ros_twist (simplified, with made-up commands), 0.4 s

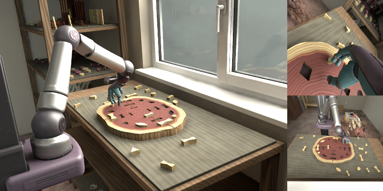R 480 360 73, 6 3 -100, -15 99 2, 36, tips 15 21 124, 24 73 125, 6 71 125, -10 40 66, -21 39 59. Base. Camera -94 -979 582, 46 83 -31, 86 -50 -6

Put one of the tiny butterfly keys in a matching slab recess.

twist: {linear: {x: -0.001, y: 0.117, z: 0.022}, angular: {x: -0.01, y: 0.05, z: 0.21}}
gripper: {position: 0.020}
thumb: {thumb_x: 0.002, thumb_y: 0.016, thumb_z: -0.003}
index: {index_x: 0.000, index_y: -0.010, index_z: -0.001}
middle: {middle_x: 0.000, middle_y: -0.009, middle_z: -0.001}
ring: {ring_x: 0.000, ring_y: 0.000, ring_z: 0.000}
little: {little_x: 0.000, little_y: 0.000, little_z: 0.000}
cmd_vel: {linear: {x: 0.000, y: 0.000}, angular: {z: 0.000}}
